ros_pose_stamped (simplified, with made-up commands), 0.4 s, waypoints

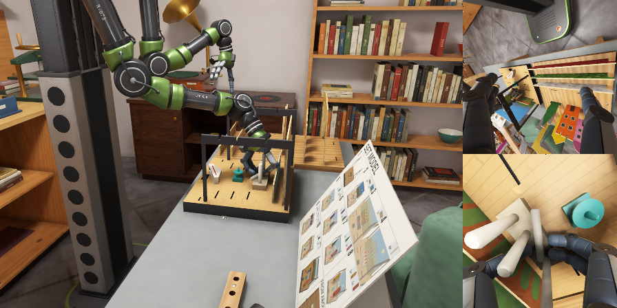R 540 -51 34, 7 -4 -100, -88 48 -8, 22, tips 0 -20 129, 12 19 131, -12 19 131. L 318 379 249, 0 -56 -83, 36 77 -53, 126, tips 0 75 146, 12 -74 147, -12 -75 147. Base. Camera 658 -1084 529, -19 91 -38, 98 20 0
right_pose: {position: {x: 0.5402, y: -0.0512, z: 0.0335}, orientation: {x: -0.511, y: 0.859, z: -0.036, w: 0.020}}
right_gripper: {position: 0.0219}
right_thumb: {thumb_x: 0.0000, thumb_y: -0.0199, thumb_z: 0.1293}
right_index: {index_x: 0.0115, index_y: 0.0191, index_z: 0.1307}
right_middle: {middle_x: -0.0115, middle_y: 0.0190, middle_z: 0.1306}
left_pose: {position: {x: 0.3181, y: 0.3791, z: 0.2489}, orientation: {x: 0.174, y: 0.940, z: -0.289, w: 0.052}}
left_gripper: {position: 0.1261}
left_thumb: {thumb_x: 0.0000, thumb_y: 0.0751, thumb_z: 0.1458}
left_index: {index_x: 0.0115, index_y: -0.0738, index_z: 0.1466}
left_middle: {middle_x: -0.0115, middle_y: -0.0745, middle_z: 0.1467}
base: {forward: 0.0000, left: 0.0000, turn_left: 0.000}

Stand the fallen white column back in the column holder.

right_pose: {position: {x: 0.5406, y: -0.0517, z: 0.0305}, orientation: {x: -0.510, y: 0.859, z: -0.035, w: 0.021}}
right_gripper: {position: 0.0225}
right_thumb: {thumb_x: 0.0000, thumb_y: -0.0202, thumb_z: 0.1294}
right_index: {index_x: 0.0115, index_y: 0.0197, index_z: 0.1311}
right_middle: {middle_x: -0.0115, middle_y: 0.0189, middle_z: 0.1306}
left_pose: {position: {x: 0.3181, y: 0.3789, z: 0.2490}, orientation: {x: 0.174, y: 0.940, z: -0.289, w: 0.052}}
left_thumb: {thumb_x: 0.0000, thumb_y: 0.0752, thumb_z: 0.1458}
left_index: {index_x: 0.0115, index_y: -0.0739, index_z: 0.1466}
left_middle: {middle_x: -0.0115, middle_y: -0.0745, middle_z: 0.1468}
base: {forward: 0.0001, left: 0.0000, turn_left: 0.000}
